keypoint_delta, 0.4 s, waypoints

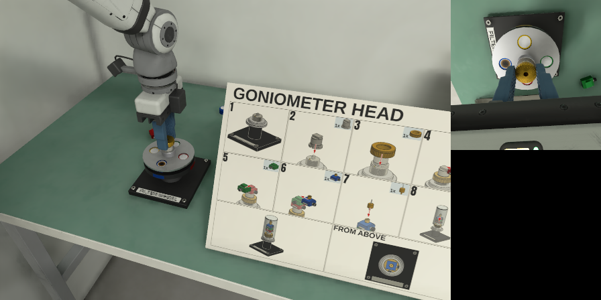R -120 412 541, 0 100 0, 27 0 96, 28. Base. Camera 527, 0 63 77, 100 0 0

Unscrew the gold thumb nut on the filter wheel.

R501500501525500531474500469
